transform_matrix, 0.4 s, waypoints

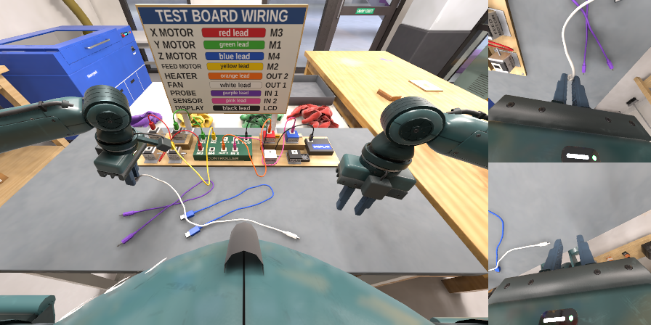R 298 -243 116, -16 4 -99, -35 -94 1, 28. L 380 292 116, 1 27 -96, -100 5 0, 11. Base. Head 0 47. Camera 109 0 466, 68 0 -73, 0 -100 0
right matrix: 0.925 -0.346 -0.155 0.298 -0.343 -0.938 0.044 -0.243 -0.161 0.013 -0.987 0.116; gripper: 0.028
left matrix: -0.044 -0.999 0.015 0.380 -0.961 0.046 0.273 0.292 -0.273 -0.002 -0.962 0.116; gripper: 0.011
base: 0.000 0.000 0.000
head: -0.001 0.820

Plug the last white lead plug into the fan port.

right matrix: 0.952 0.100 -0.290 0.261 0.095 -0.995 -0.032 -0.147 -0.292 0.003 -0.956 0.093
left matrix: -0.031 -0.999 0.014 0.381 -0.963 0.033 0.267 0.259 -0.268 -0.005 -0.963 0.109; gripper: 0.000
head: 0.001 0.820
